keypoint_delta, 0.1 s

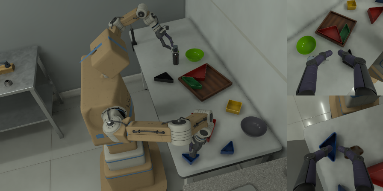R 117 1233 703, -28 96 2, 9 0 100, 13, tips 0 -15 146, 0 14 147. L 67 1048 1419, 54 79 -30, -48 0 -88, 14, tips 0 15 147, 0 -15 147. Base. Camera 1290, -8 73 68, 99 11 0

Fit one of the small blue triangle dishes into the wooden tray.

R500518500501499496501499505t500499500i500500499 Lt500501500i500499500
